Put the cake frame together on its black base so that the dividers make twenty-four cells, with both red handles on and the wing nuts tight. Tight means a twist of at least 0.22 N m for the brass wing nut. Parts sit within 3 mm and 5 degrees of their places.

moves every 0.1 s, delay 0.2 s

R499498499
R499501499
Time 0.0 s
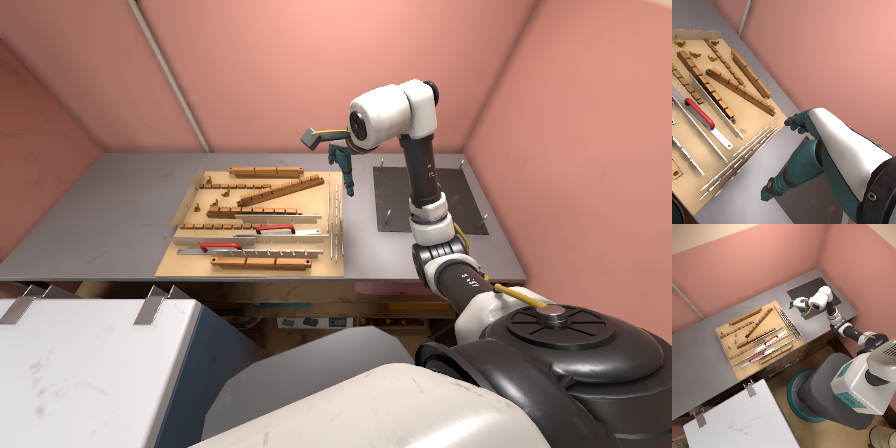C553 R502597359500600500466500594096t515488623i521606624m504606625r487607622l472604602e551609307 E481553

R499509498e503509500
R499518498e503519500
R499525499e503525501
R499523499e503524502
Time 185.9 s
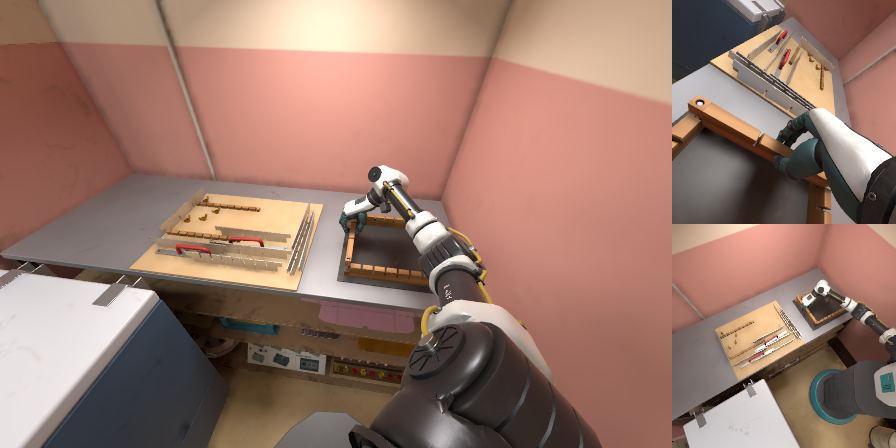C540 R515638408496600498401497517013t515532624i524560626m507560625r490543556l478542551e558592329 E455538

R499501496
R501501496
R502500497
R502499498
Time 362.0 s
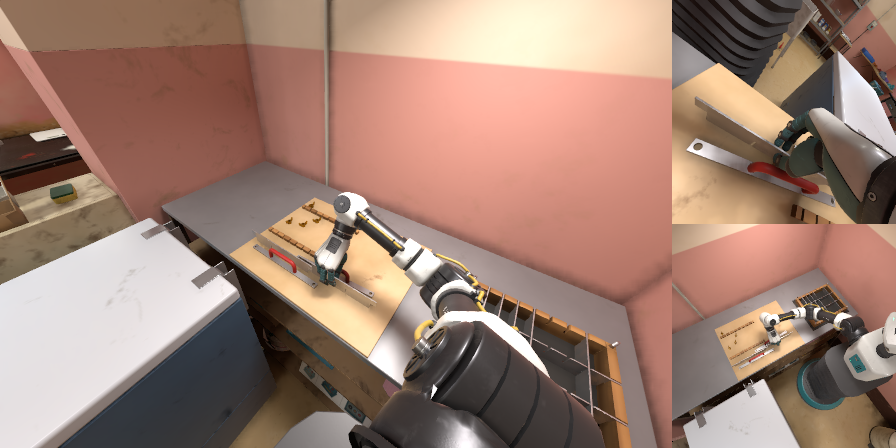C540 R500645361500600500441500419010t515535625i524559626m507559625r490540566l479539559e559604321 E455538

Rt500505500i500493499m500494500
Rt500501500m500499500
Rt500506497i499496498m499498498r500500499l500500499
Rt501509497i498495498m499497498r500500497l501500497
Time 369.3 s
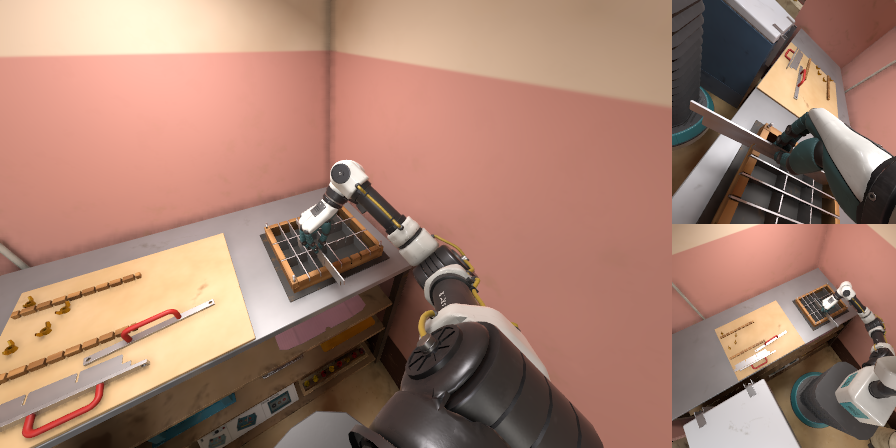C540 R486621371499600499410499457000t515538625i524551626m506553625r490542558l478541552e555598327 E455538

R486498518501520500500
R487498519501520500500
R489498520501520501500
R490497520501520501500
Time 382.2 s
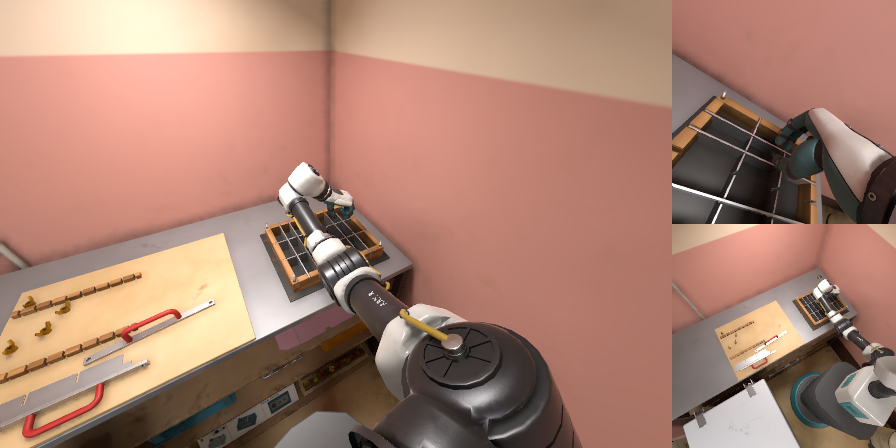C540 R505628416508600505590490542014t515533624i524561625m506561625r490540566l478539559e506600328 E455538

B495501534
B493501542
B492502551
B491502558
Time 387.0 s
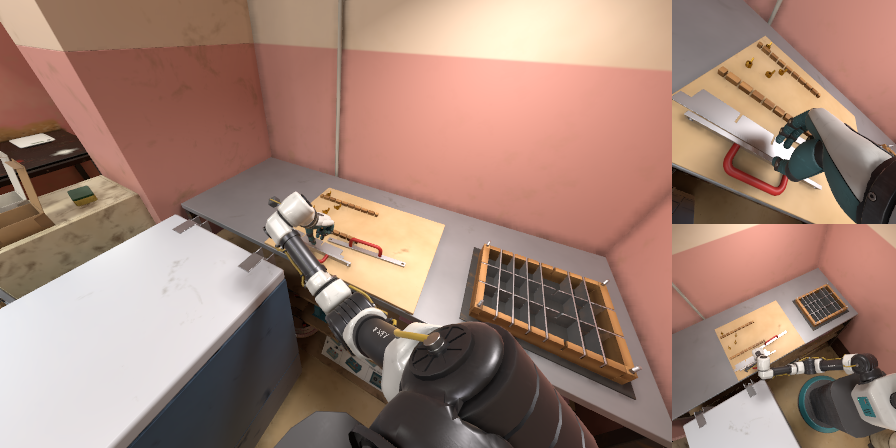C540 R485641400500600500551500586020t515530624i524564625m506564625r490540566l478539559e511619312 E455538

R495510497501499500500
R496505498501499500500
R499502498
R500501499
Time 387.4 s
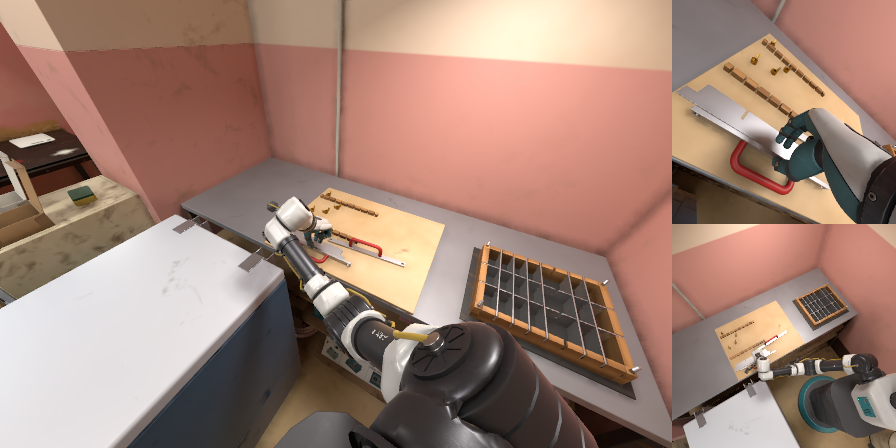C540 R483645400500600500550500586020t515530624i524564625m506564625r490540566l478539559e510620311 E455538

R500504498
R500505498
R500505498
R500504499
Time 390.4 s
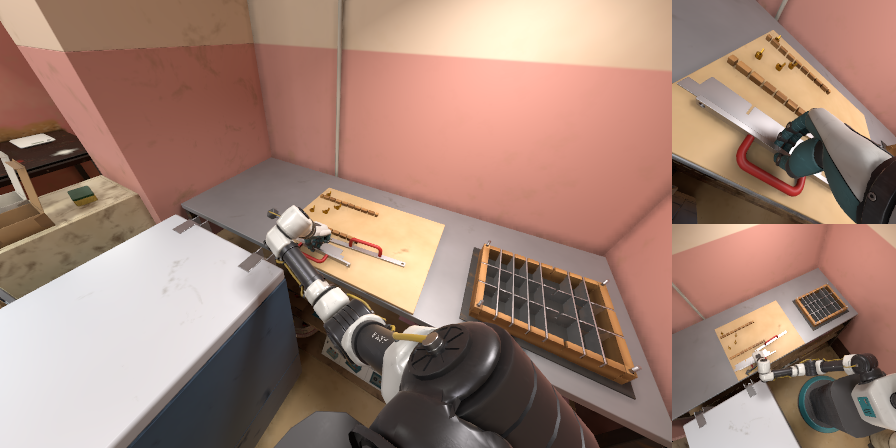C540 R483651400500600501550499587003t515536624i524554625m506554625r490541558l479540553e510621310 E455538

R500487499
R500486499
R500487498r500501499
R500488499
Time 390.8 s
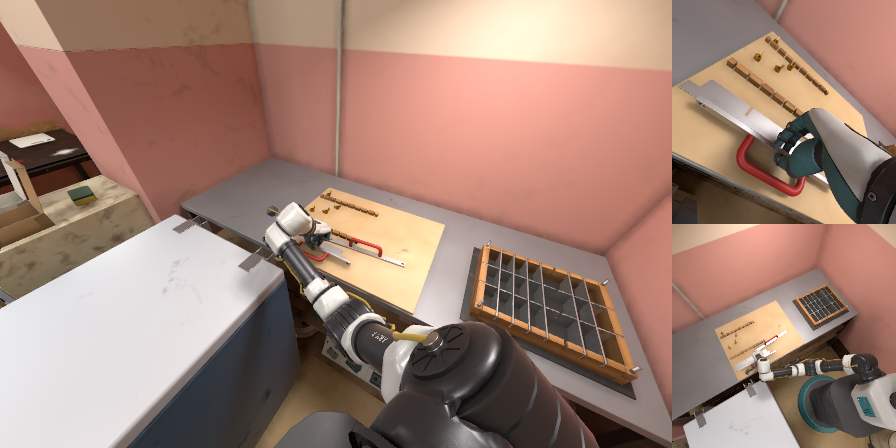C540 R483648400500600500550500587003t515536624i524554625m506554625r490542557l478541552e510620310 E455538

R500485499
R500477499
R500471498
R500469498
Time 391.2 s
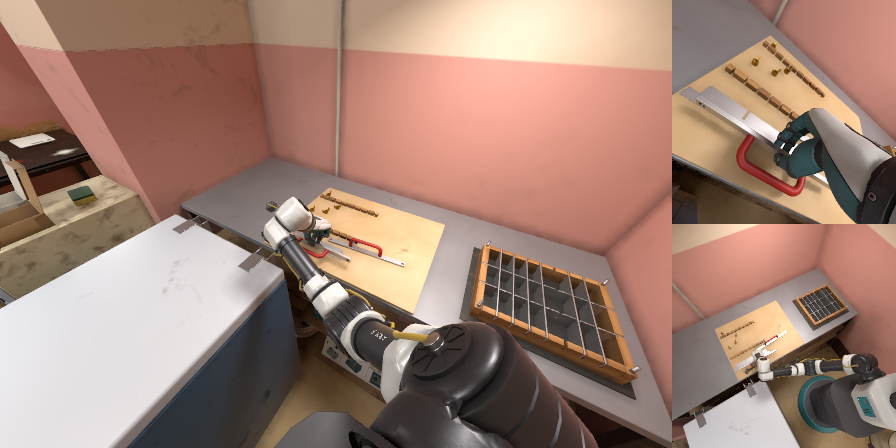C540 R483643400500600500550500587003t515536624i524554625m506554625r490543556l478542551e509619311 E455538

R500469498
R500467499
R500474499
R500486499
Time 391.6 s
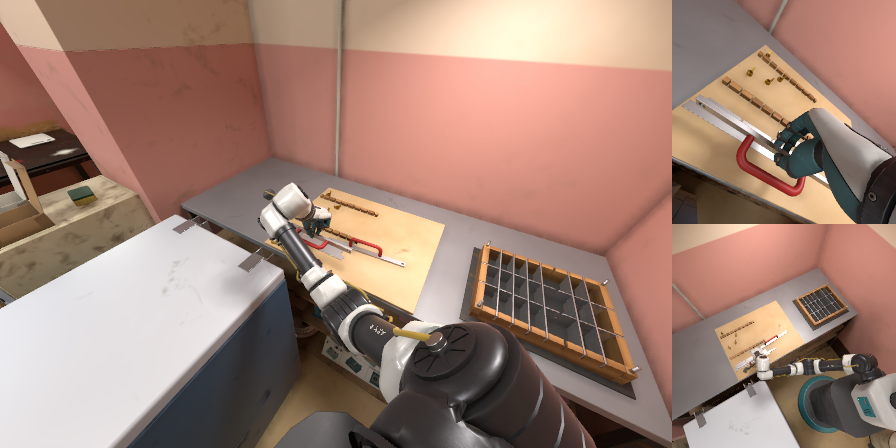C540 R483632399500600501550500587003t515536624i524554625m506554625r490543556l478542551e508616314 E455538

hold
hold
hold
hold
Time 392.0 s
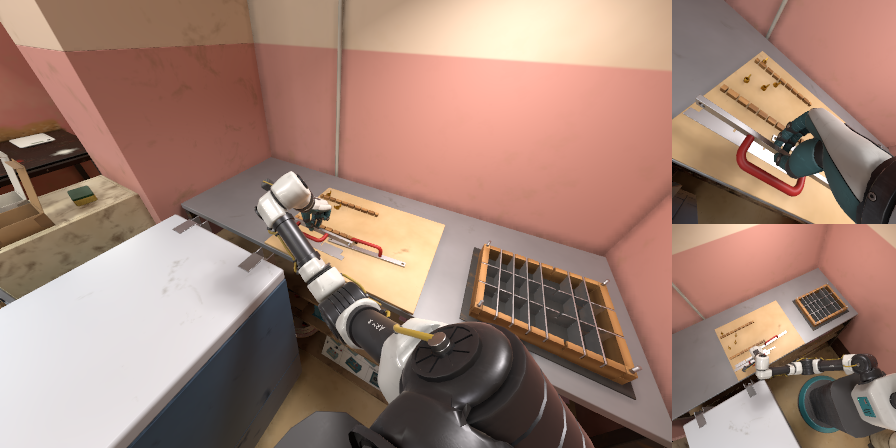C540 R483626400500600500550500587003t515536624i524554625m506554625r490543556l478542551e507614316 E455538

R500497498t501519493i498492497
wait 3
B498501497
B491503487
B481506473
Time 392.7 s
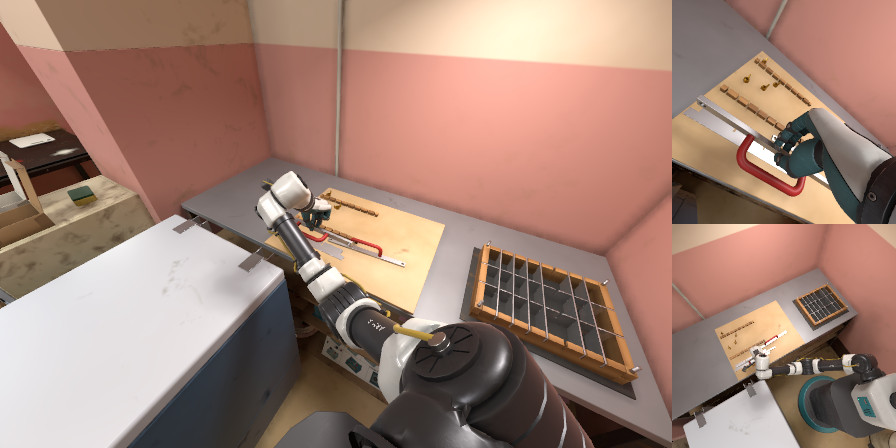C540 R483626399500600500550500587003t515536624i524555625m506554625r490543556l478542551e507614316 E455538

B471510459
B464513447
B457516436
B453518429
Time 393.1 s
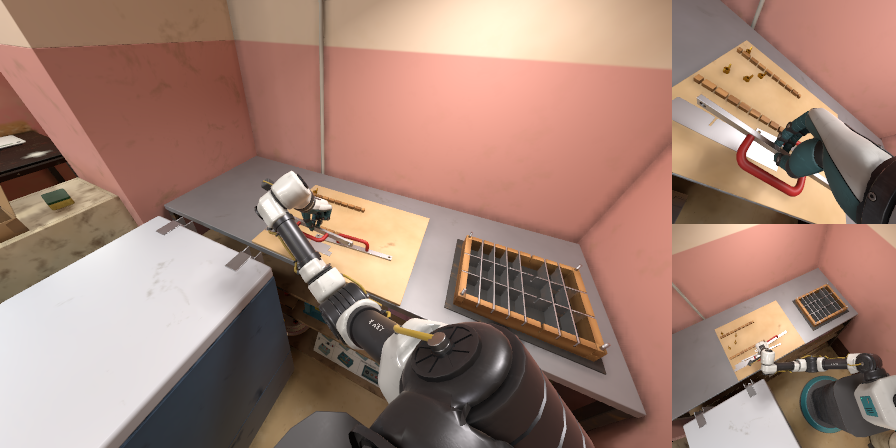C540 R484626398500600500550500587003t515536624i524555625m506554625r490543556l478542551e508615314 E455538

B450520426
B450520426
B451519427
B456517433
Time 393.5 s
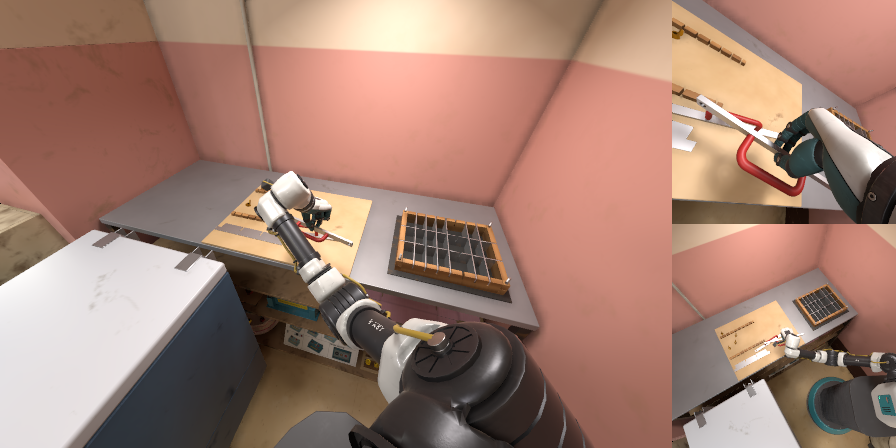C540 R483626399500600501550500587003t515536624i524555625m506554625r490543556l478542551e506615315 E455538

B461515441
B468512452
B477508465
B487505480
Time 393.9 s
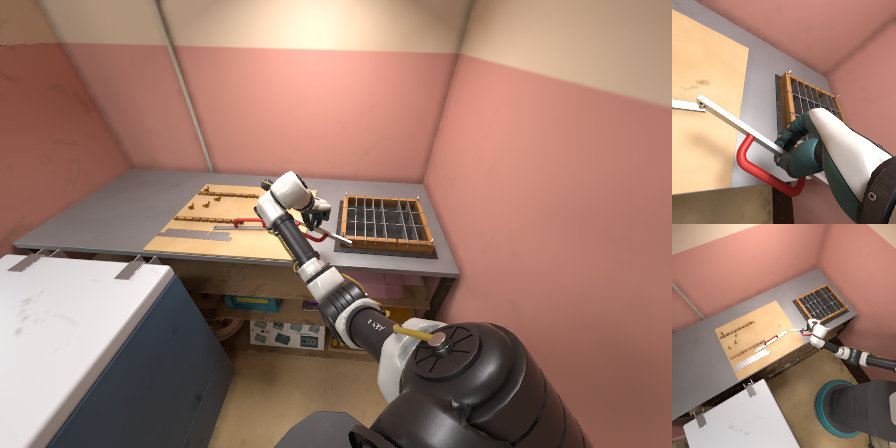C539 R482625400499600501550500587003t515536624i524555625m506554625r490543556l478542551e506614317 E454538

hold
hold
hold
hold
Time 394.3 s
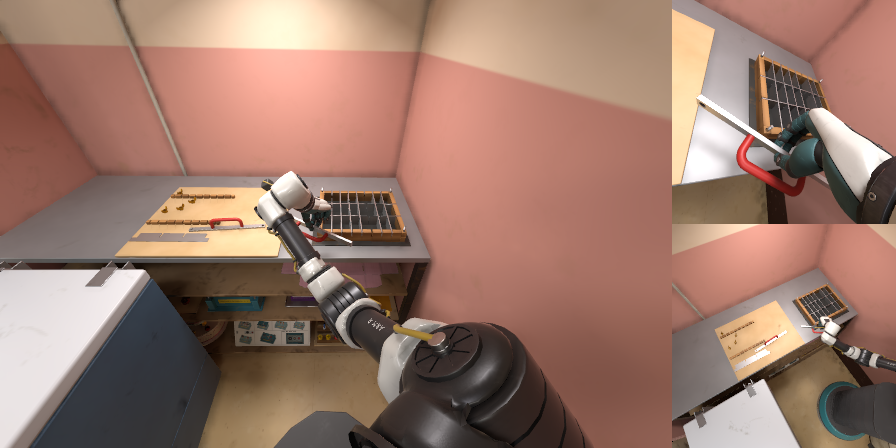C539 R482626400499600501550500587003t515536624i524555625m506554625r490543556l478542551e506614317 E454538

hold
hold
hold
hold
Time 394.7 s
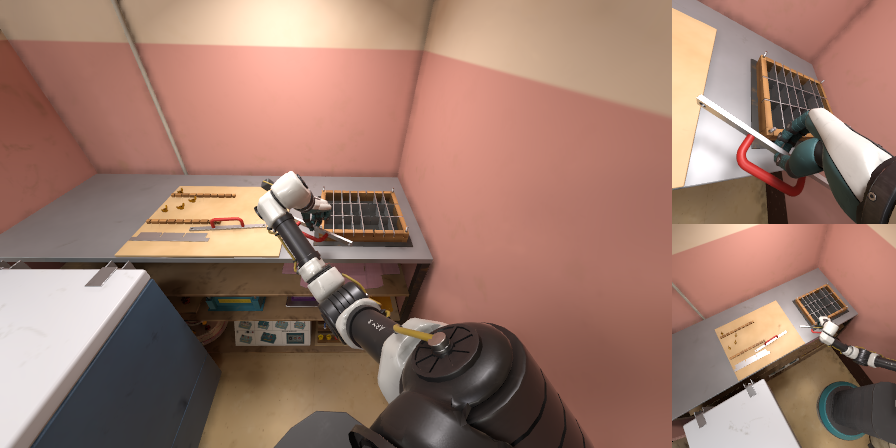C540 R483626399500600500550500587003t515536624i524555625m506554625r490543556l478542551e507614316 E455538

hold
hold
R506498498500493500500t500519492
R512497498500485500500
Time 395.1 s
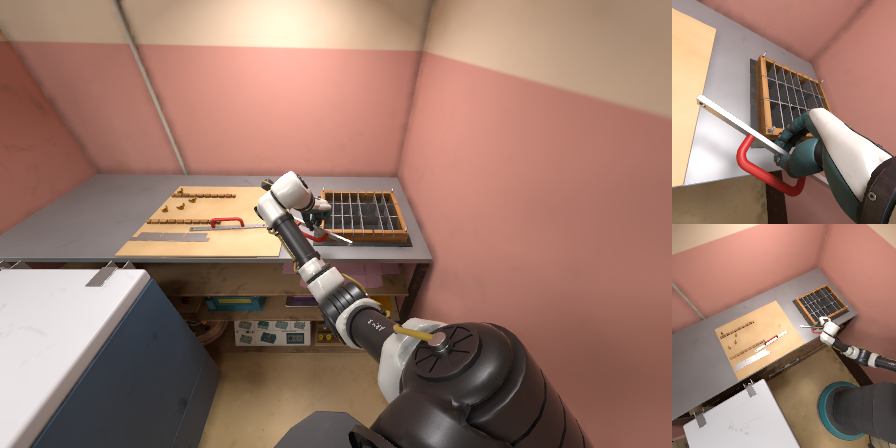C540 R483626400500600500550500587003t515536624i524555625m506554625r490543556l478542551e507614316 E455538

R515498498501482500500
R514497498501481500500
R514498497501481500500
R514498498500481500500
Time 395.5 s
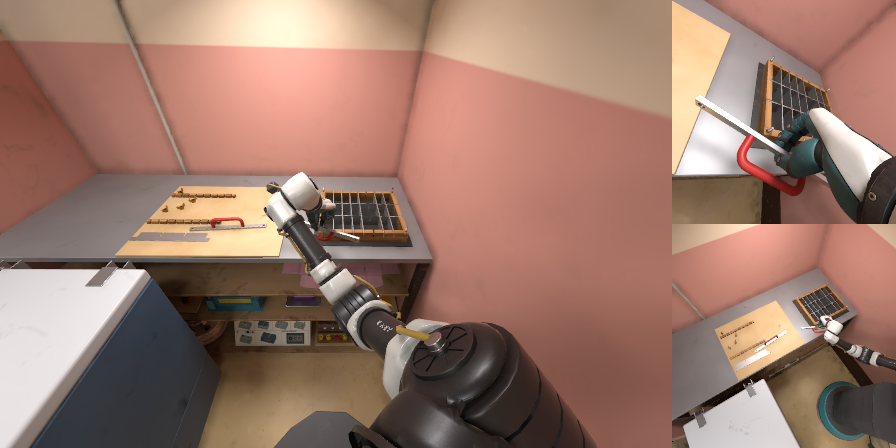C540 R486626399500600501535499594003t514537623i524555625m506554625r490543556l478542551e515617316 E455538

R514500498500482500500
R513502498501482500500
R510510497501486500500
R506518497500491500500
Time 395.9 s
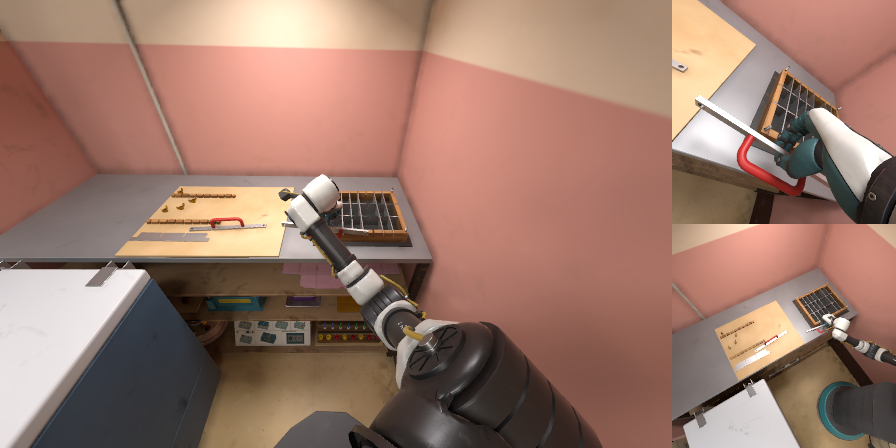C540 R492626399500600501509499600003t514537623i524555625m506554625r490543556l478542551e531617317 E455538

R503522498
R501520499500499501500
R499519499
R499518499
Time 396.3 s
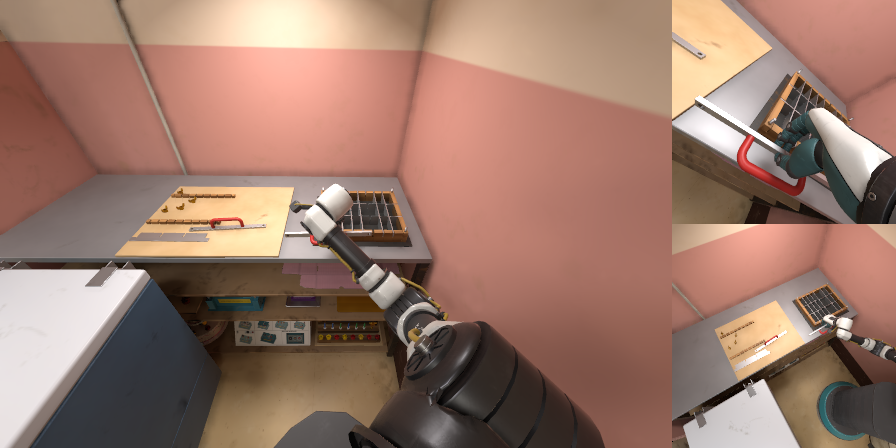C540 R495633399500600502495498600003t514537623i524555625m506554625r490543556l478542551e541618315 E455538

R500512499
hold
hold
hold
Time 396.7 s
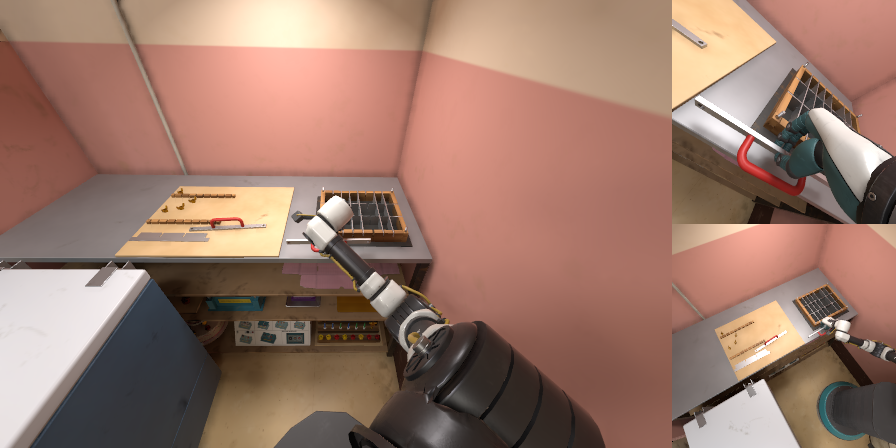C540 R495641399499600502495498600003t514537623i524555625m506554625r490543556l478542551e542620312 E455538

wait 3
R500478499
R500461499
R499466499
R500485498
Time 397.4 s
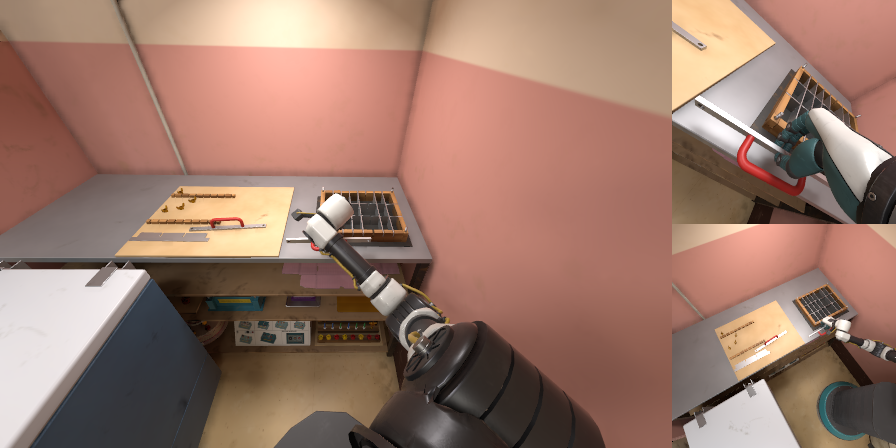C540 R495636399499600502495498600003t514537623i524555625m506554625r490543556l478542551e542619313 E455538

hold
R500498499
hold
hold
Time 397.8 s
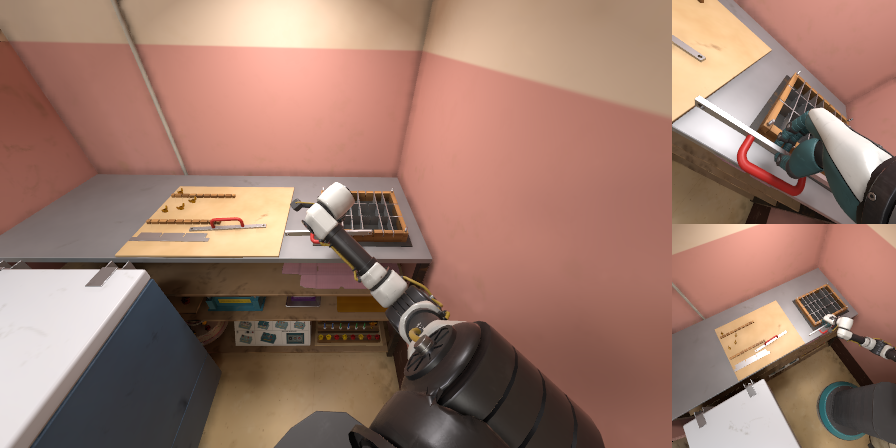C540 R495631399499600502495498600003t514537623i524555625m506554625r490543556l478542551e542617316 E455538

B501500501
B506504508
B515512521
R496498499500500499500 B526520535
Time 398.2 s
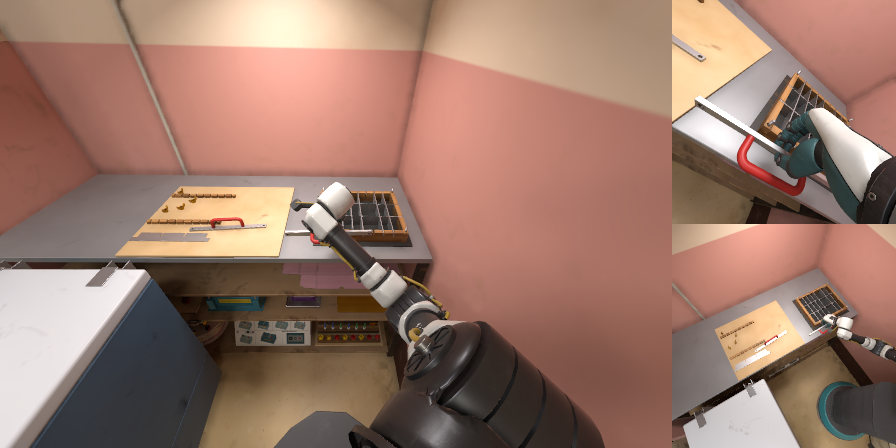C540 R495631399499600502495498600003t514537623i524555625m506554625r490543556l478542551e542617316 E455538

B534527547
B539531555
B541533557
Rt502519493i499493497m499489494 B539531553
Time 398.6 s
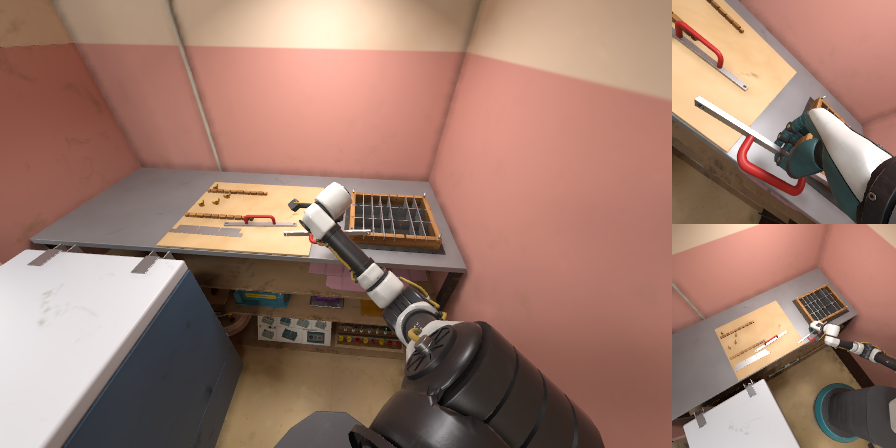C540 R493631398499600502494498600003t514537623i524555625m506554625r490543556l478542551e544617314 E454538

B533526546
B523518534
B513511520
hold
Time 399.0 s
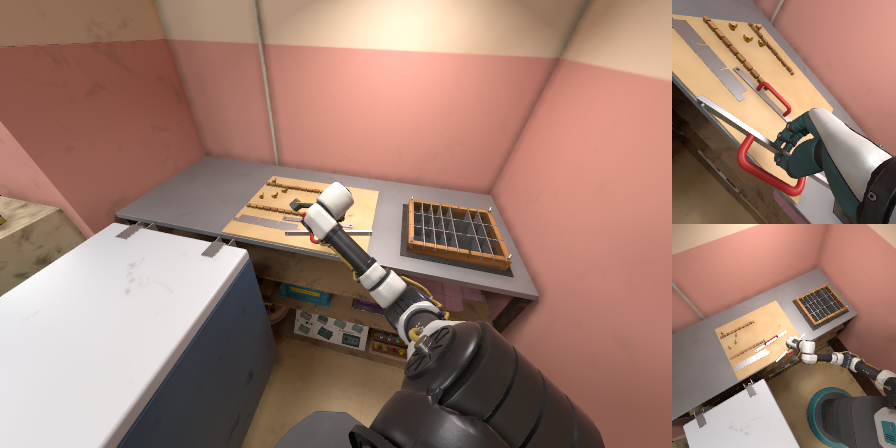C540 R496631398500600502495498600003t515537624i524555625m505554625r490543556l478542551e547617314 E455538

hold
hold
hold
hold
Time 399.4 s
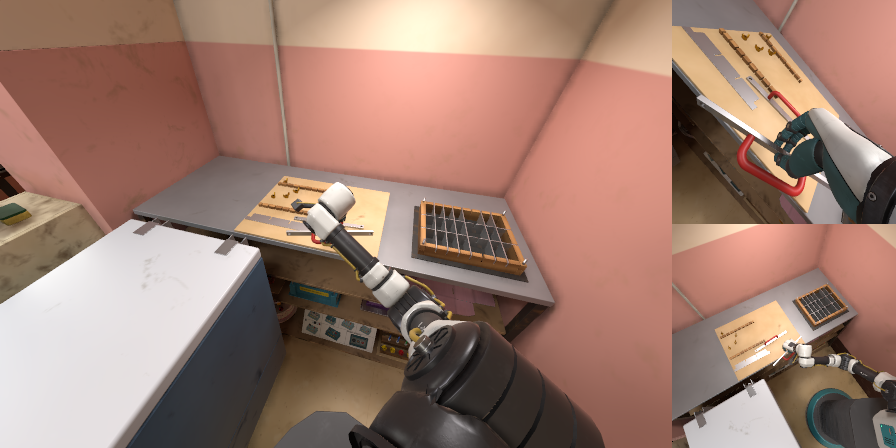C540 R496631399499600502495498600003t515537624i524555625m505554625r490543556l478542551e543616316 E455538

hold
hold
hold
hold
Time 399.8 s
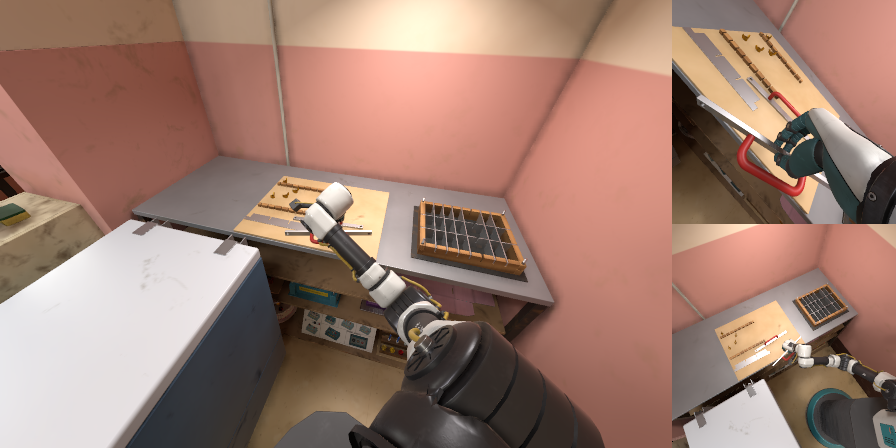C540 R495631399500600502495498600003t515537624i524555625m505554625r490543556l478542551e542617315 E455538

R521497499501508500500
R542498500502516500500
R554499501502519500500
R551502501502518500500
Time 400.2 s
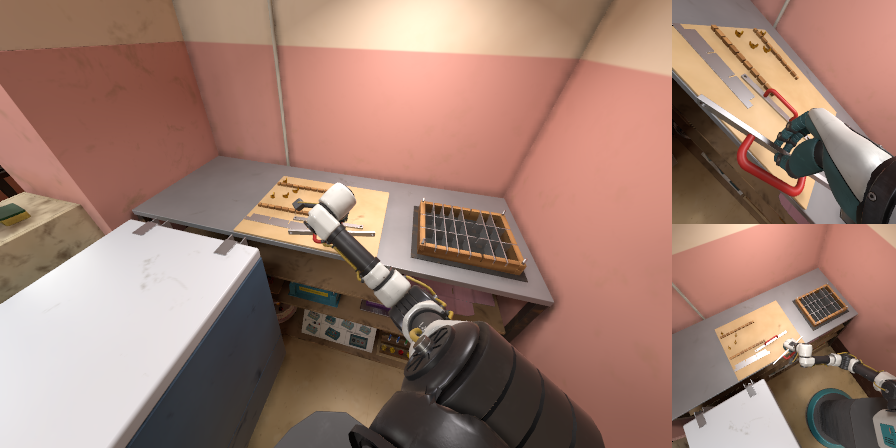C540 R500631399500600503502497600003t515537624i524555625m505554625r490543556l478542551e545616316 E455538

R535509500502513500500
R519518500501507500500
R506523499
R501521499
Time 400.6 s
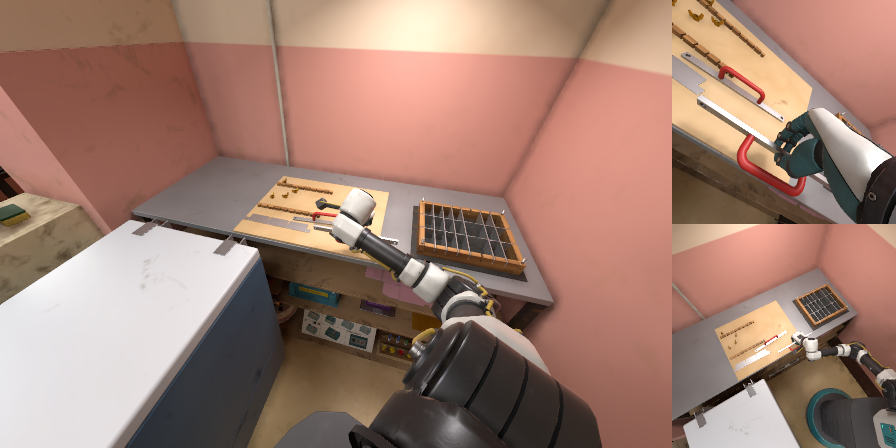C540 R517634400500600505523495597003t515537624i524555625m505554625r490543556l478542551e564607315 E455538

R499513499
hold
R499498499
hold
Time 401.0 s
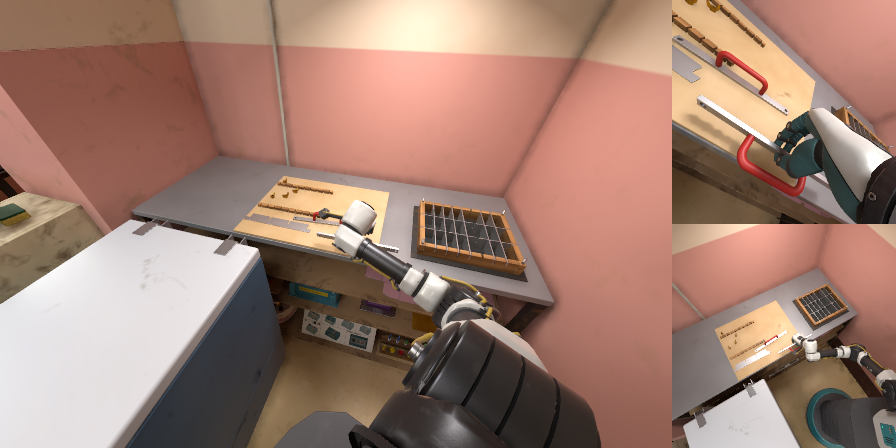C540 R518642400500600505524495597003t515537624i524555625m505554625r490543556l478542551e564610312 E455538

hold
hold
hold
R499498500
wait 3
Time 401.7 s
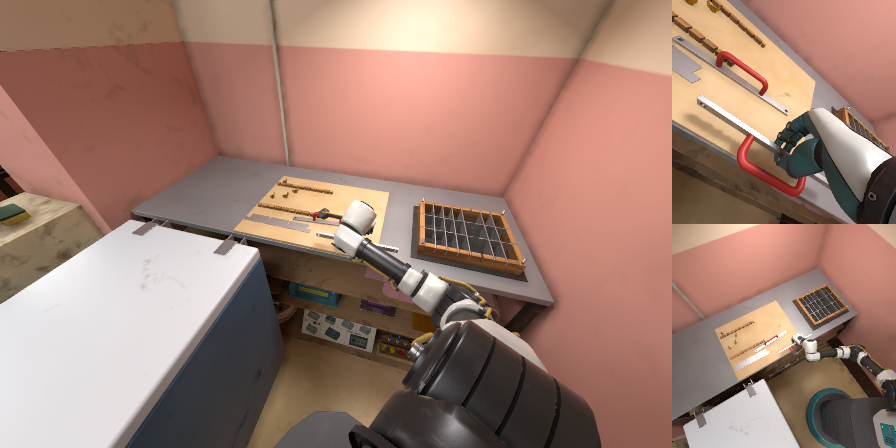C540 R518642400500600505524495597003t515537624i524555625m505554625r490543556l478542551e564610312 E455538

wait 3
R498504500
R497510501499499500500
R497513501
R498510501
R499508500
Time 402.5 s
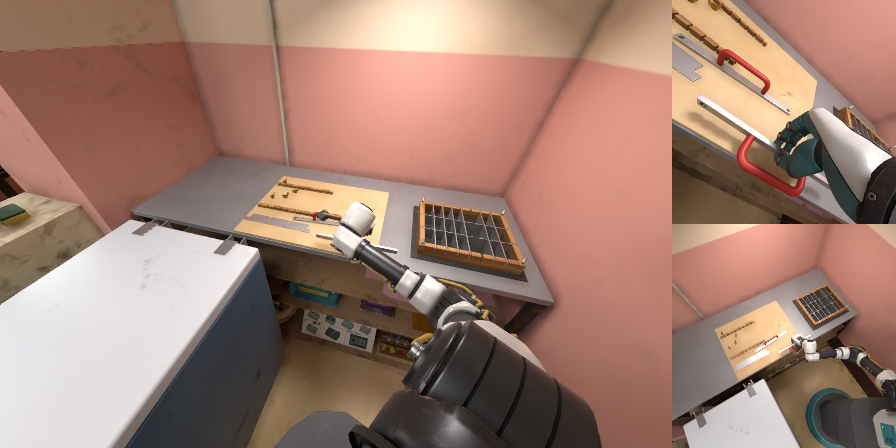C540 R518644400500600505523496597003t515537624i524555625m505554625r490543556l478542551e562612312 E455538

R499506499t500519492i497492497m501490495
R500505499
R500505499t500515495i498494498m500492496
Rt500505499i500498500m499497499
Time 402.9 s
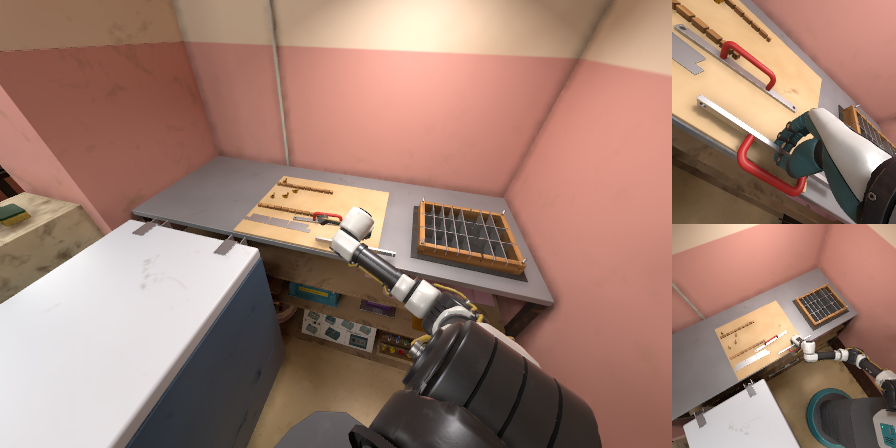C540 R517649401500600504523496597003t514537624i524555625m506554625r490543556l478542551e559615310 E455538

Rt500499500i501501500m498501500
Rt500497500i501503500m499503500
Rt500496499i501505499m499505499
Rt500493500i500509500m500509500r500500503l500499501
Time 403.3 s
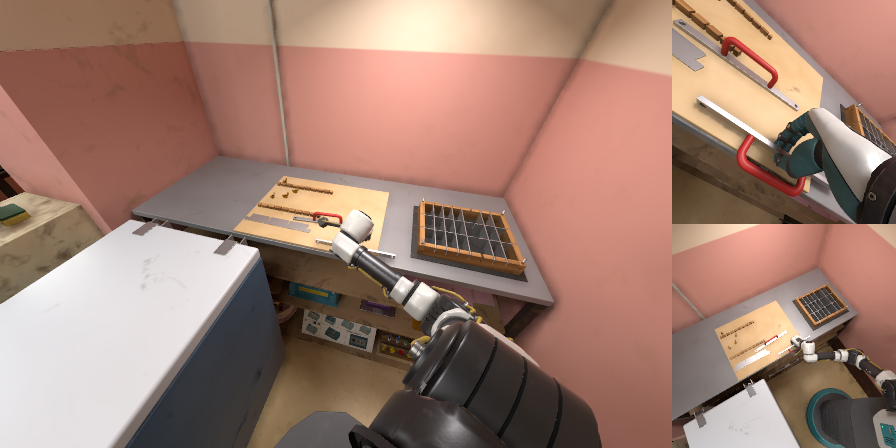C540 R517650401500600504523496597006t514535624i524556626m506555625r490543556l478542551e559615310 E455538

Rt501495500i500507500m501507500r500499504l500498505
Rt501498501r500498507l500499504
hold
Rr500501503l501500502
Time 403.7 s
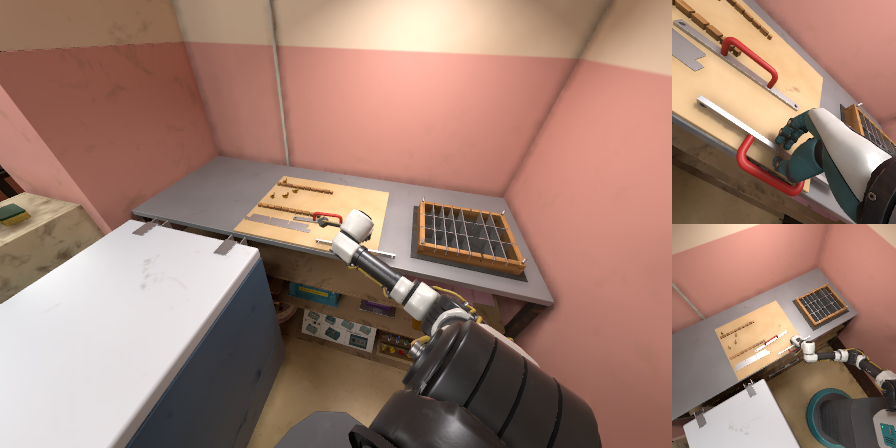C540 R517650401500600504523496597020t515529624i524564625m505563625r490542559l478540553e559615310 E455538

Rr500500502
Rr500500502l500500502
Rl500500502
Rr500499501
R499497499
